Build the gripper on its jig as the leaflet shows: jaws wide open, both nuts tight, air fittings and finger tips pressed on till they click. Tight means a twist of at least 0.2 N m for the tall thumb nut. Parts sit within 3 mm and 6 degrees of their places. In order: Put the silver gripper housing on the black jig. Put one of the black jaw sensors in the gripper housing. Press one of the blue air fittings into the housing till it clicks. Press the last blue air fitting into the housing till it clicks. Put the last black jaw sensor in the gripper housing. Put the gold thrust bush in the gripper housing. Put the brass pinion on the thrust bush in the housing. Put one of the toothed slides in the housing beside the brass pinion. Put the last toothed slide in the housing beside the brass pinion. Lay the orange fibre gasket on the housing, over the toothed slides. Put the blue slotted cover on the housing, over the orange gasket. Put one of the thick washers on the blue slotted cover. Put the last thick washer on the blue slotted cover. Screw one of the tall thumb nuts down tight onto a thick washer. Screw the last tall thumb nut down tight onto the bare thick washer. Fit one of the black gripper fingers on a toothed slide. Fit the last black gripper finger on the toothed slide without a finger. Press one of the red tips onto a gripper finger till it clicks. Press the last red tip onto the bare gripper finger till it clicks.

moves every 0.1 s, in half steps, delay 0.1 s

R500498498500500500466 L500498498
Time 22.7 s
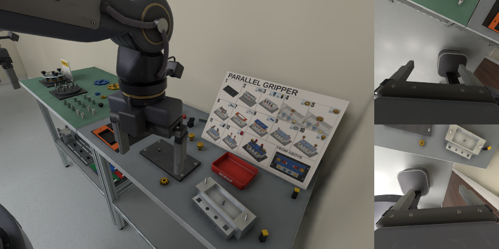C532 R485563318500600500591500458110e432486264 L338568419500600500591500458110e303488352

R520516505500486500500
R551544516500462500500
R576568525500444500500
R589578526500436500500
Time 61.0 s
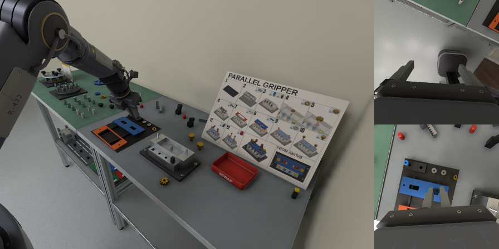C532 R450602425517591538591500458014e436508339 L338568419500600500591500458110e302488352

R535508382498518500500
R544508386498516500500
R557508396498516500500
R570510400500518500500
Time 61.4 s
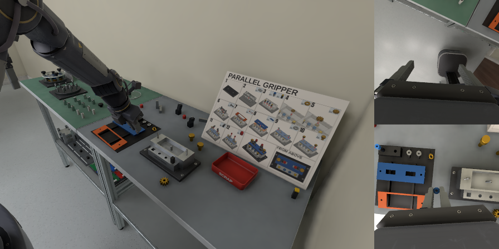C532 R458603401521591535585500448014e436497325 L338568419500600500591500458110e303488352

R581510412500518500500
R585510426500516500500
R577508444500514500500
R555506464500510500500
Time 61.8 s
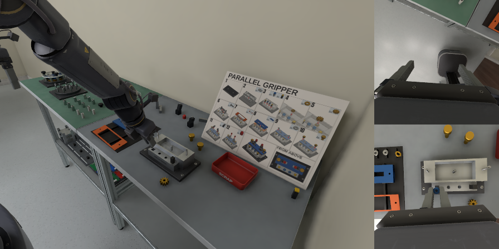C532 R475606384525591532578501438014e441494316 L338568419500600500591500458110e303488352

R530502480
R511498493
hold
hold
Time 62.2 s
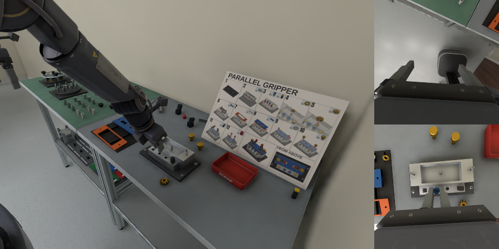C532 R480606381526591531576500435014e444495314 L338568419500600500591500458110e303488352

hold
hold
R498500499
R496500499
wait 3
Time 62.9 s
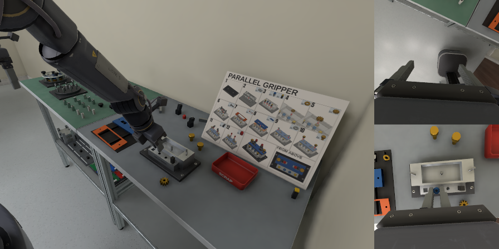C532 R480606381526591531576500435014e444495314 L338568419500600500591500458110e303488352

R500500498500502500500
R500504498
R500508500
R501508498
R501508498
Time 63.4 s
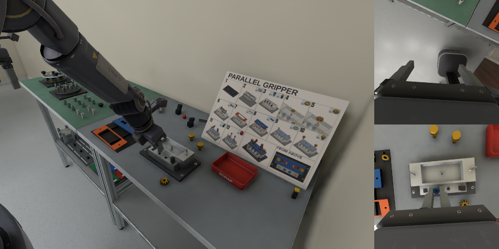C532 R480608381526591531576500435014e444495315 L338568419500600500591500458110e303488352

R500508498
R500508498
R500508498
R500506498
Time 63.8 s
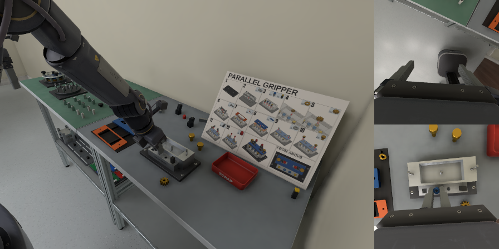C532 R480610381526591531576500434014e444496317 L338568419500600500591500458110e303488352

hold
hold
R500500498498500500510
R500500498498500500508
R500500498500500500500
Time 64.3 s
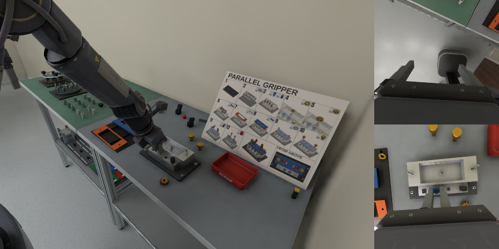C532 R480610381526591531576500435014e444496317 L338568419500600500591500458110e303488352

hold
R497492497495500505500
R497476495483500514500
R499468494469500526500
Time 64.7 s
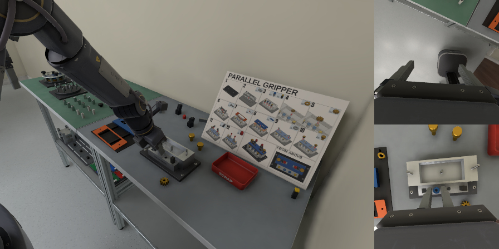C532 R480610381525592529576500435022e445496317 L338568419500600500591500458110e303488352

R502478500456500538500
R501490504458500537500
R499496504475500523500
R498498499492500508478
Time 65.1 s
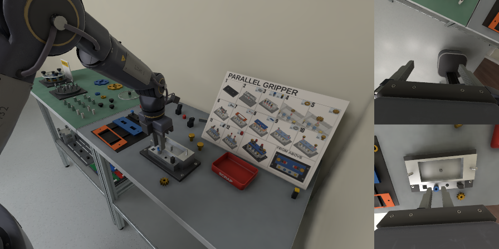C532 R480606381503600503575500434022e454503319 L338568419500600500591500458110e303488352

hold
hold
hold
hold
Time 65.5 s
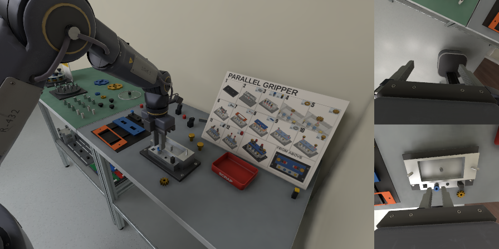C532 R480605381499600500575500434022e455504320 L338568419500600500591500458110e302488352

hold
hold
R500498498
R500502498
R500508498
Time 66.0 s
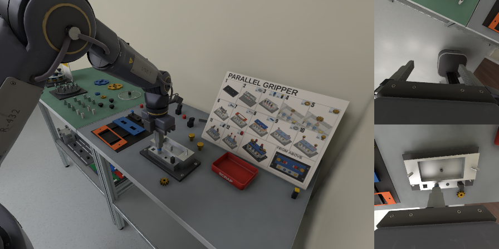C532 R480605381500600500575500434000e455504320 L338568419500600500591500458110e303488352

R500514498
R500514498
R500516498
R500524498
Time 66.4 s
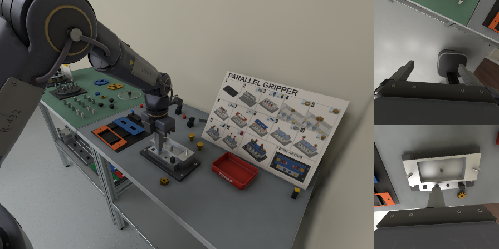C532 R480607381500600500575500434000e455505321 L338568419500600500591500458110e303488352

R500528498
hold
hold
R500484500502496500500e503494485
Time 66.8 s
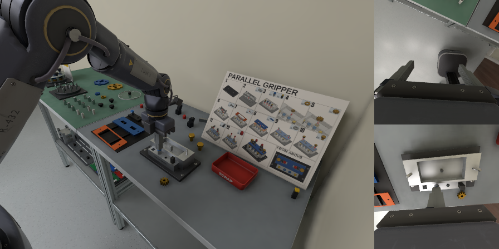C532 R480607381500600500575500434000e455505321 L338568419500600500591500458110e303488353

R495446512505492497500
R475432549511488493500
R449450587512484491528
R436480608514482490500
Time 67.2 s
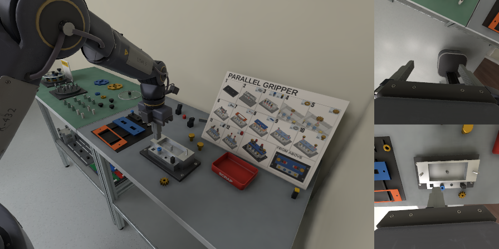C532 R477598388503600505580501440000e453502319 L338568419500600500591500458110e303488352

R440504607514484490500
R441516605514484490500
R440518607515482492500
R440520607515482492500
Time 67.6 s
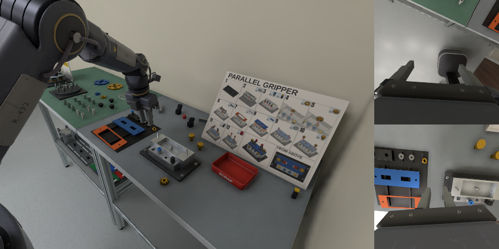C532 R464599412509599515587500450028e447507331 L338568419500600500591500458110e303488352

R441520605515484492500
R440520607517484494500
R438520610517482494500
R440520607517482494500
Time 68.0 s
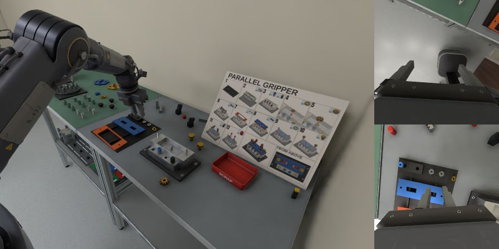C532 R451603435511596526592500461028e440517344 L338568419500600500591500458110e302488352

R439520605517482494500
R448516591516486496500
R458512574512488497500
R477506541508492498500
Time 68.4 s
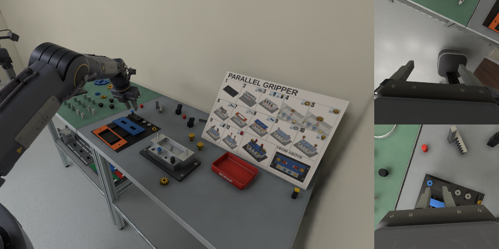C532 R439608456510592537596500472028e431532357 L338568419500600500591500458110e302488352

hold
R502496500
hold
R501498498
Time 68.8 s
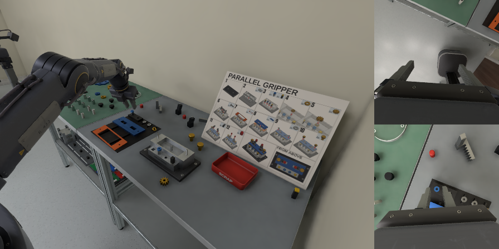C532 R437608459510591539597500475028e429538359 L338568419500600500591500458110e302488352

R501502498
R502520500
R500538502
R500540500
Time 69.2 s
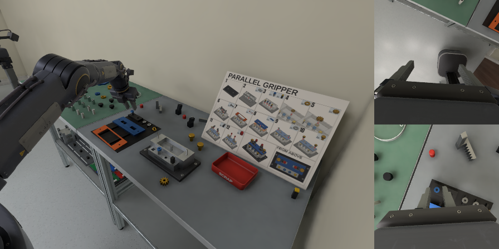C532 R437611460510591539597500475028e429539360 L338568419500600500591500458110e302488352

R500526498
R499512496
hold
hold
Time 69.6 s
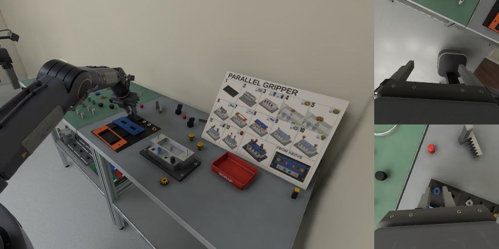C532 R437616460510591539597500475028e429542361 L338568419500600500591500458110e302488352

R501498498500500500472
hold
hold
hold
hold
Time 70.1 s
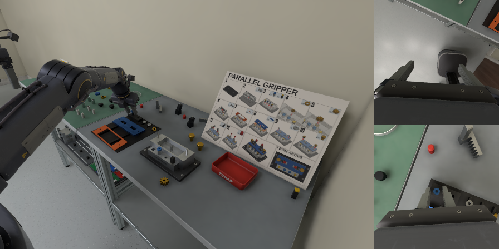C532 R437616460510591539597500475028e429542361 L338568419500600500591500458110e302488352

hold
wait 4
R501496496
hold
hold
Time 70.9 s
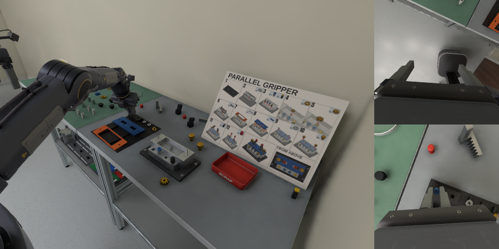C532 R437616460510592539597500475014e429542361 L338568419500600500591500458110e302488352

hold
R504458491500504500500
R511418479500508500500
R530412447500512500500
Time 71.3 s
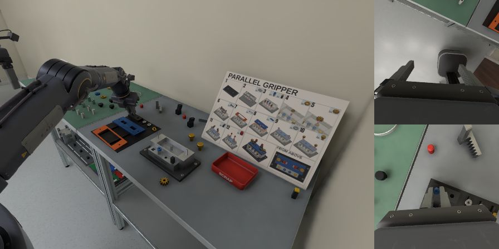C532 R437614460510591539596500474014e429540360 L338568419500600500591500458110e302488352

R549442416500514500500
R563460396500514500500
R564474390498514500500
R565482385498516500500
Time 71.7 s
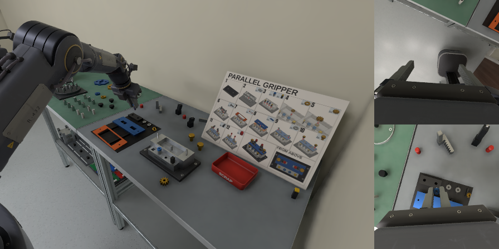C532 R446600445514591539594500465014e434519348 L338568419500600500591500458110e302488352

R565486385498516500500
R563486388498514500500
R565488387498516500500
R565488387500516500500
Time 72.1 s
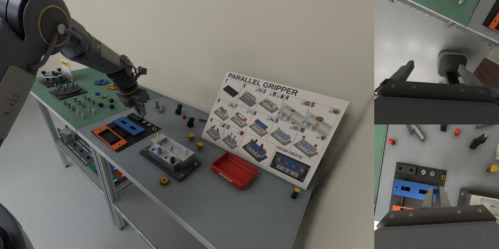C532 R460596421518591536589500455014e440504332 L338568419500600500591500458110e303488352

R565486385500516500500e526462422
R565488385498516500500
R564492390498514500500
R561510395500514500500
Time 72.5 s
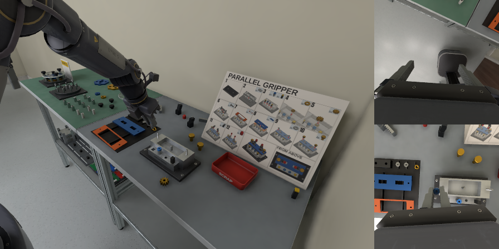C532 R474594397522591534583500444014e445495315 L338568419500600500591500458110e303488352

R556534400500516500500
R542554426498514500500
R523564459498508500500
R508548484
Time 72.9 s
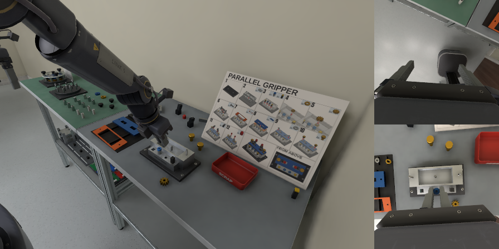C532 R485600377525592531577501436014e448493306 L338568419500600500591500458110e303488352

R501520494500502500500
hold
hold
hold
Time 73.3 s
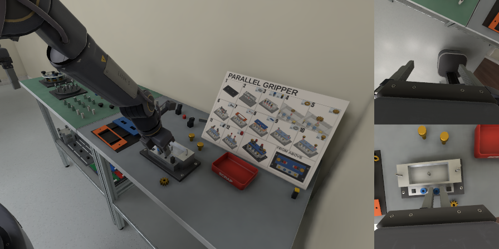C532 R486607375526592530576500435014e449495310 L338568419500600500591500458110e303488352

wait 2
R498500500
hold
R498498500
hold
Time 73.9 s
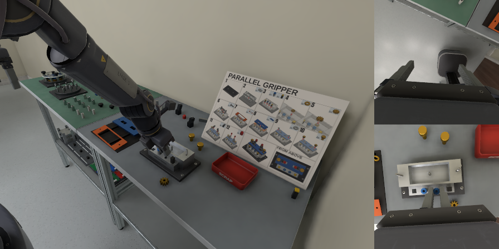C532 R486607376526592530576500435014e449495310 L338568419500600500591500458110e303488352

hold
R500500498
R500502498
R500506498
R500508498
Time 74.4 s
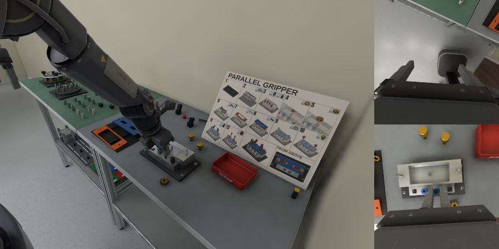C532 R486607376526592530576501435014e449495310 L338568419500600500591500458110e303488352

R500508498
R500508498
R500508498
R500508498501500498500
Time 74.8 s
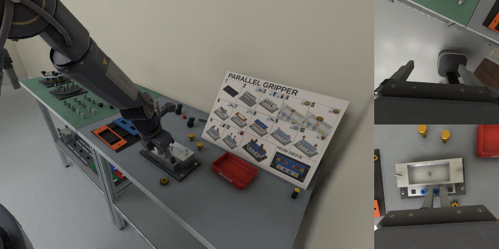C532 R486609376525592530576501435014e449496312 L338568419500600500591500458110e303488352

R500506498
R500502498500500500500
hold
hold
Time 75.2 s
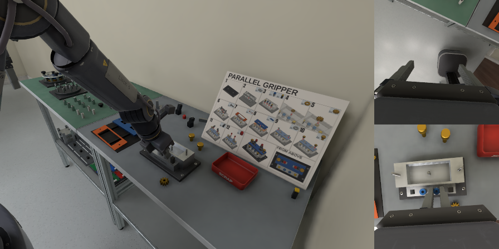C532 R486610376526591531576500435014e449496313 L338568419500600500591500458110e303488352

R500500498500500500510
R500500498500500500508
hold
hold
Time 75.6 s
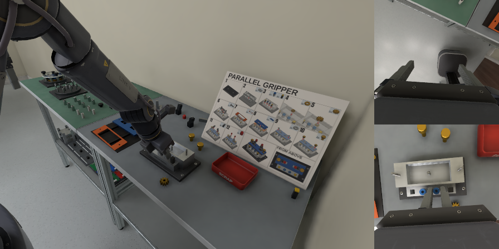C532 R486610376526592531576500435024e449496313 L338568419500600500591500458110e303488352

R500494498497500503500
R497478495486500512500
R497468495473500523500
R501474498457500535500
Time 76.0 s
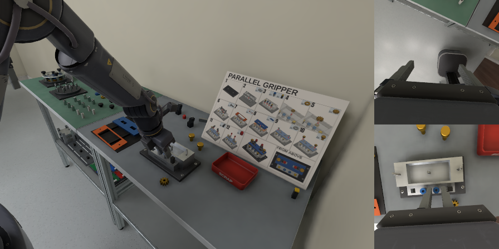C532 R486608375521595524576500435022e451497311 L338568419500600500591500458110e303488352

R501488504456500540500
R499496504473500525500
R498498500490500509478
hold
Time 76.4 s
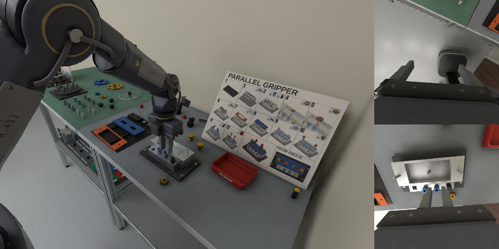C532 R486606376500600500576500435022e458504316 L338568419500600500591500458110e303488352

hold
hold
hold
hold
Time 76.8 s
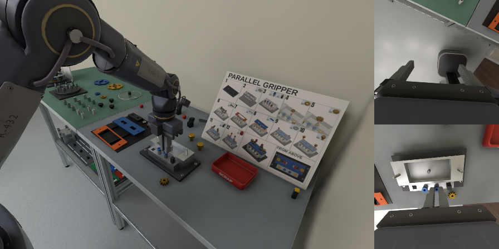C532 R486606376500600500576500435002e458504316 L338568419500600500591500458110e303488352

R499500496
R499506496
R500512498
R500516500
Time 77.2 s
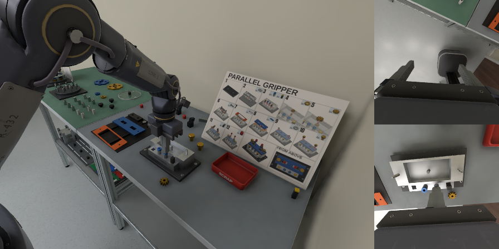C532 R486607376500600500576500435000e458504317 L338568419500600500591500458110e303488352

R500516500
R500522498
R500528498
hold
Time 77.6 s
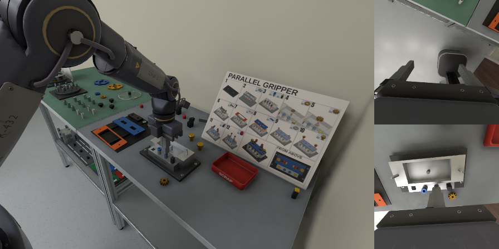C532 R486607376500600500576500434000e458505317 L338568419500600500591500458110e303488352

hold
R502484500504506499500
R514446497507516494500
R558430484512526489500
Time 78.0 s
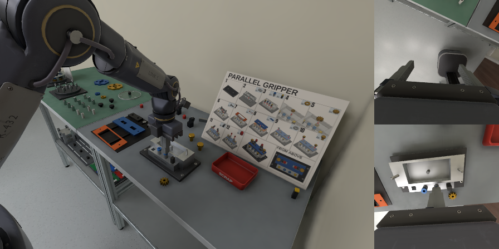C532 R487605376501600501573500432000e458504317 L338569419500600500591500458110e303488353

R599448468513532486524
R624478461515536484500
R622502462512538483500
R624514461510538481500
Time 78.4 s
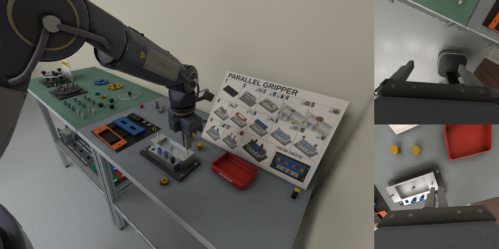C532 R507597370512599509555501417013e458501310 L338568419500600500591500458110e303488352

R620516462509536479500
R622518460509538479500
R622518460507538480500
R624518459505538478500
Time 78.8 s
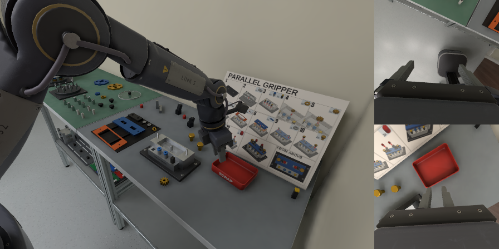C532 R533600362528595509530500405024e463506311 L338568419500600500591500458110e303488352

R620516460505536478500
R620516458503536479500
R619516456501536477500
R620518458501538477500
